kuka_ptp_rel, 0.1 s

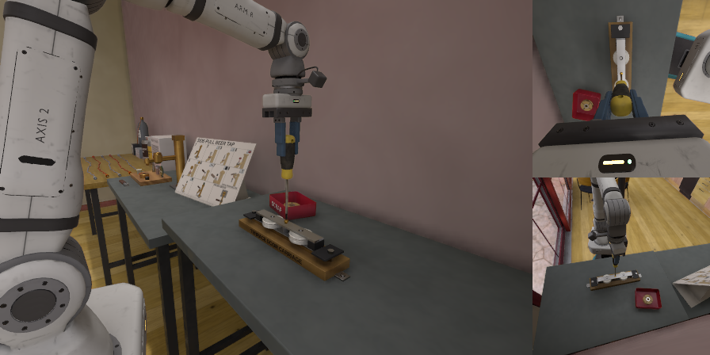R joints -17 7 94 -1 79 -91, 502 129 1087, 1 -1 -100, -95 -30 0, 30. Torso joints 382. Camera 220 -402 1170, 39 89 -24, 92 -40 0

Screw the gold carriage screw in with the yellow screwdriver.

PTP_REL {A1 -0.06, A2 -0.03, A3 0.09, A4 -0.02, A5 -0.15, A6 -6.38}
GRIP(21.0)
